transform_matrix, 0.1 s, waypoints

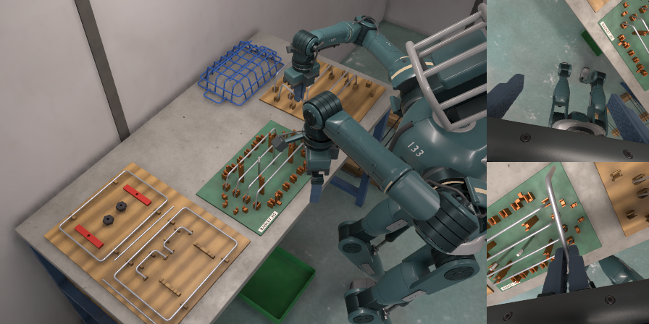R 379 -318 229, 3 2 -100, -79 -61 -4, 5. L 381 170 429, 0 0 -100, 0 -100 0, 110. Base. Camera 495 849 1290, 4 -64 -77, -100 -3 -3
right matrix: 0.614 -0.789 0.029 0.379 -0.790 -0.613 0.022 -0.318 0.001 -0.036 -0.999 0.229; gripper: 0.005
left matrix: 1.000 0.001 0.003 0.381 0.001 -1.000 0.000 0.170 0.003 0.000 -1.000 0.429; gripper: 0.110
base: 0.000 0.000 0.000

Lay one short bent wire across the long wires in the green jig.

right matrix: 0.686 -0.726 0.034 0.404 -0.727 -0.686 0.028 -0.288 0.003 -0.043 -0.999 0.218; gripper: 0.000
left matrix: 1.000 0.001 0.002 0.381 0.001 -1.000 -0.001 0.170 0.002 0.001 -1.000 0.429
base: 0.000 0.000 0.001
